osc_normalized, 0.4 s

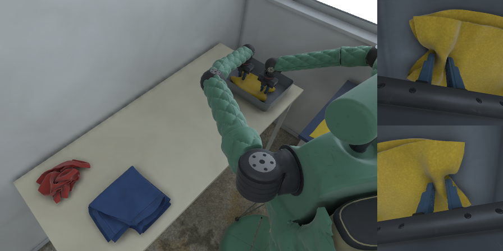R 831 -163 28, 0 0 -100, -82 -57 0, 22. L 978 -62 28, 0 0 -100, -82 -57 0, 22. Base. Camera -210 507 1219, 58 -10 -81, -18 -98 -1

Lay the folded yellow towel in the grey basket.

[-0.033, -0.026, 0.001, 0.004, -0.003, 0.007, 0.40, 0.035, 0.025, 0.005, -0.002, 0.003, 0.005, 0.40, 0.000, 0.000, 0.000]
